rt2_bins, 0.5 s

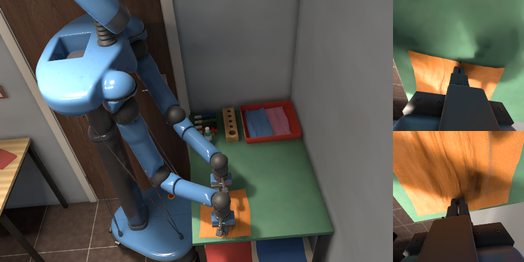R 411 -448 794, 0 -1 -100, 100 -5 0, 8. L 421 -250 799, 1 -1 -100, 100 -4 1, 2. Base. Camera 418 -1282 2217, -5 72 -69, 99 -3 -11

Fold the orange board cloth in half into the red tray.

0 127 128 128 128 128 128 233 128 128 141 128 128 128 251 128 128 128
